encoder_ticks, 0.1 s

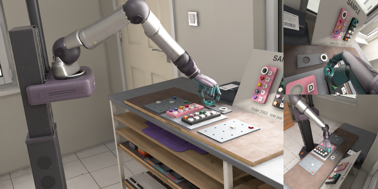R joints 27 67 43 90 69 -42 -78, 656 -12 82, 0 0 -100, 92 -38 0, 29, tips 15 24 125, 23 68 126, 6 68 125, -10 43 56, -22 42 51. Torso joints 832. Base. Camera 145 -1604 639, 12 95 -29, 98 -16 -10
2358,2806,2534,3076,2833,1571,1158,29,15,24,125,23,68,126,6,68,125,-10,43,56,-22,42,51,832,0,0,2048

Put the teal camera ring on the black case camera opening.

2399,2803,2515,3110,2781,1602,1185,15,16,33,122,23,64,125,7,63,124,-10,44,55,-21,41,51,832,0,0,2048
